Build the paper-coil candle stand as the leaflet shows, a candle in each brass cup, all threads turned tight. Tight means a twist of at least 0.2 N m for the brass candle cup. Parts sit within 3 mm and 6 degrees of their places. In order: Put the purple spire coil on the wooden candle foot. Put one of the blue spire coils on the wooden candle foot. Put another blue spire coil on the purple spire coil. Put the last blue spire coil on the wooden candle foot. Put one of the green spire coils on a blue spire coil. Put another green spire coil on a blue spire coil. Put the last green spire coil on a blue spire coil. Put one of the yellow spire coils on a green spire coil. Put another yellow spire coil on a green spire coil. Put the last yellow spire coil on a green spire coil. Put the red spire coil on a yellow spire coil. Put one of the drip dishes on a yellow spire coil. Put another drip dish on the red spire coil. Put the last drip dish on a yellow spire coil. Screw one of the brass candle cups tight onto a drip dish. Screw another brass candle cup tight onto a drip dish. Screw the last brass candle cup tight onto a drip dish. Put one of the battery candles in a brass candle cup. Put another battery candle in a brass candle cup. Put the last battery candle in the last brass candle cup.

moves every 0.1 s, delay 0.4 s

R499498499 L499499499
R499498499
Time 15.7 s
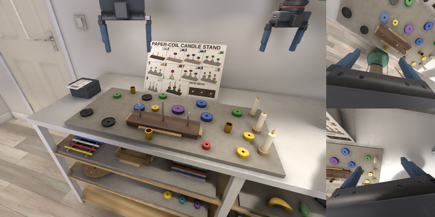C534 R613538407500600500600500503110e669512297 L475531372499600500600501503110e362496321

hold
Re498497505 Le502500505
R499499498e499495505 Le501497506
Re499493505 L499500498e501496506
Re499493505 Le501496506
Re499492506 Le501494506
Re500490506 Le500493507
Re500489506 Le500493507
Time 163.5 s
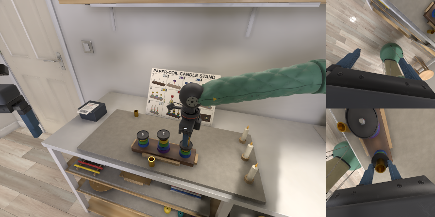C534 R526620366500600500536500593039e645534337 L407570323500600500600500503110e307544252

hold
hold
hold
hold
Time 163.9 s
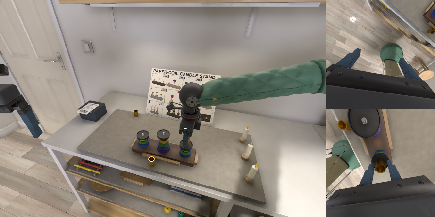C534 R526620366500600500535500594028e645534337 L407570323500600500600500503110e307544252

hold
hold
R501500499
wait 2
R501500499500523500500e498499502
R501500499500546500500
R501500499500554500500e498498502
R501500499500555500500
R501500499500555500500e495498503
R501500499500556500500
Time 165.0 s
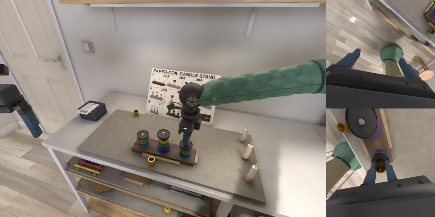C534 R526620366500600500540500592026e645533337 L407570323500600500600500503110e307544252

R501500499500555500500e497496502
R501500499500556500500
R501500499500555500500e495498503
R501500499500554500500
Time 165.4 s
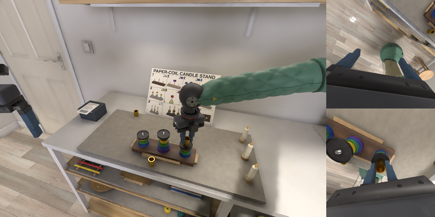C534 R526620366500600500594500534026e644532337 L407570323500600500600500503110e307544252

R501500499500554500500e497497502
R501500499500555500500
R501500499500555500500e497497502
R501500499500555500500
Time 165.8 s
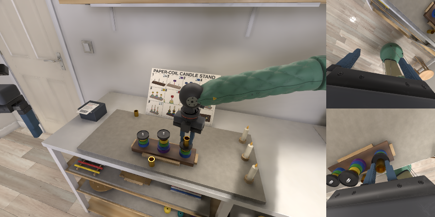C534 R526620366500600500583500444026e644530337 L407570323500600500600500503110e307544252

R501500499500555500500e497496502
R501500499500554500500
R501500499500555500500e497496502
R501500499500556500500
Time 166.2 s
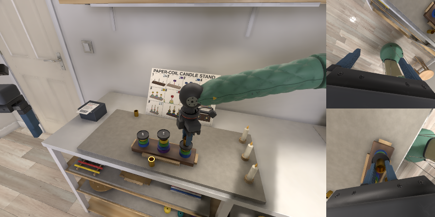C534 R526620366500600500514500401026e643528337 L407570323500600500600500503110e307544252

R501500499500555500500e497496502
R501500499500555500500
R501500499500556500500e494496503
R501500499500554500500
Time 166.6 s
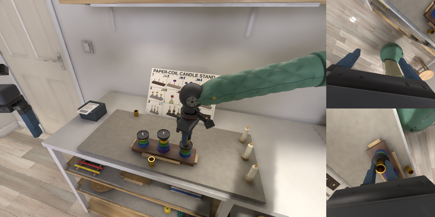C534 R526620366500600500436500423026e642525337 L407570323500600500600500503110e307544252

R501500499500554500500e496495502
R501500499500555500500
R501500499500555500500e496494502
R501500499500554500500
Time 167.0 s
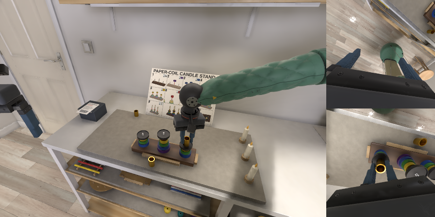C534 R526620366500600500400500497026e642523336 L407570323500600500600500503110e307544252

R501500499500554500500e496494502
R501500499500551501500
R501500499500533500500
hold
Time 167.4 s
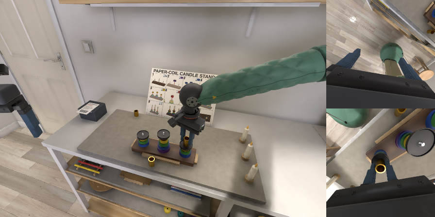C534 R526620366500600500431500572026e640520336 L407570323500600500600500503110e307544252

hold
hold
R501500499500500501513
hold
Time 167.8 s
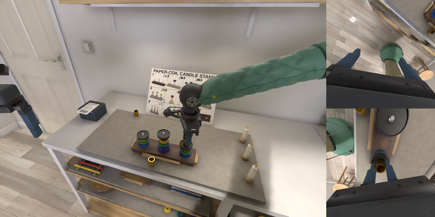C534 R526620366500600500492500600026e640518336 L407570323500600500600500503110e307544252

hold
hold
R501498499500488500500
R501498499500467500500e498504503
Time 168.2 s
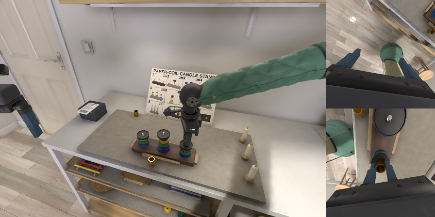C534 R526620366500600500493500600033e640518336 L407570323500600500600500503110e307544252

R501499499500452500500
R501499499501447500500e500507503
R501499499501448500500
R501498499500448500500
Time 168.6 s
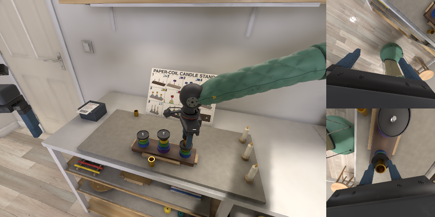C534 R526620366499600500486500599039e640519336 L407570323500600500600500503110e307544252

R501499499500448500500e500508503
R501499499500448500500
R500499499500447500500e499507504
R501499499500448501500
